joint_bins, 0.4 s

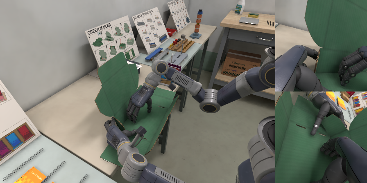R joints 7 42 -26 82 47 -93 -42, 513 -25 817, 1 0 -100, 30 95 1, 80, tips 15 -1 124, 21 95 125, 5 94 125, -13 95 122, -28 95 107. L joints 14 7 -8 95 61 -50 0, 542 81 823, 25 -84 -48, -96 -15 -25, 96, tips 21 12 123, 23 -103 125, 6 -106 125, -10 -40 66, -21 -39 60. Torso joints 475. Base. Camera 211 515 1402, 42 -69 -59, -86 -52 0

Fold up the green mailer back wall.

127 129 128 127 128 128 128 225 128 128 128 128 128 128 128 129 128 128 128 128 128 128 128 129 129 128 127 130 127 126 232 127 128 128 128 126 128 128 128 128 128 128 128 128 128 128 128 128 128 128
